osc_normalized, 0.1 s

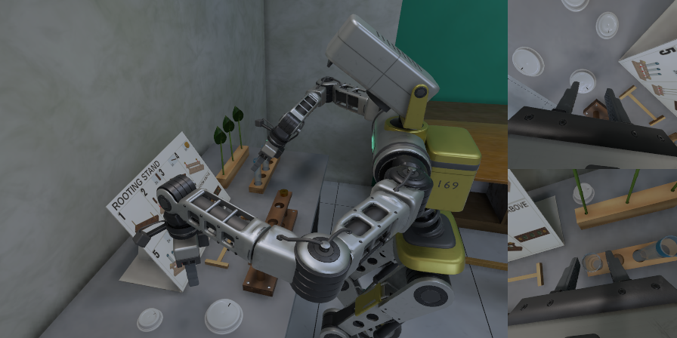R 489 -143 111, 58 0 -82, -1 -100 0, 48. L 474 410 155, 0 0 -100, 49 -87 0, 48. Base. Camera 171 854 722, 27 -81 -52, -96 -29 -4

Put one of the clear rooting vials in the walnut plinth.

[0.000, 0.000, 0.000, 0.000, 0.000, 0.000, 0.58, 0.000, 0.000, 0.000, 0.000, 0.000, 0.000, 0.12, 0.000, 0.000, 0.000]
